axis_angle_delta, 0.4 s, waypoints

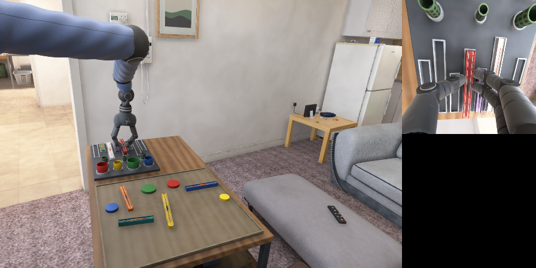R 882 36 54, -7 6 -100, -80 59 9, 13, tips 0 -19 176, 15 17 178, -15 17 178. Base. Camera -41 -923 616, 82 45 -35, 49 -87 5

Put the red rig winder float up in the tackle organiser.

position: 0.0 0.0 -0.7; gripper: 0.0; thumb: 0.0 0.8 -0.3; index: 0.0 -0.5 -0.2; middle: 0.0 -0.7 -0.2
base: 0.0 0.0 0.0
